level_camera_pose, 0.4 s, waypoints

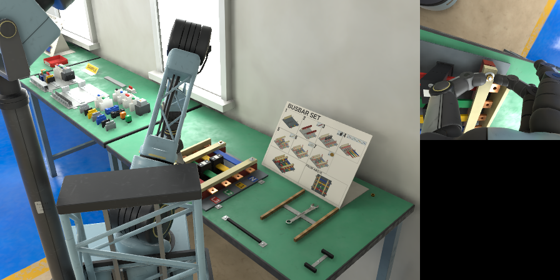R -217 997 1541, -17 98 11, -81 -20 55, 13, tips 0 -19 158, 30 99 174, 0 17 160, -30 101 174. Base. Camera 1066, -2 49 87, 100 4 0
R446749635483598511419480555013t500500500i500500500m500500500r500500500 B500500500

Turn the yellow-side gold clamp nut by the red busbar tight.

R446749635479598498403479490003t500505500i500526483m500495500r500524483
